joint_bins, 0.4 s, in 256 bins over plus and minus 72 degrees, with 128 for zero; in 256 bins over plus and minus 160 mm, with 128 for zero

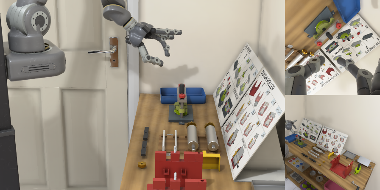R joints -24 25 -3 131 -118 36 96, 610 61 1070, 65 -29 -70, 75 40 53, 32, tips 0 -32 175, 30 124 157, 0 23 177, -30 124 157. Torso joints 887. Base. Camera -260 -1647 1551, 39 86 -32, 91 -41 0

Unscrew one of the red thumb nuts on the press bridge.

140 132 141 124 136 121 183 60 128 129 129 128 127 128 128 134 130 128 127 128 128 128 128 128
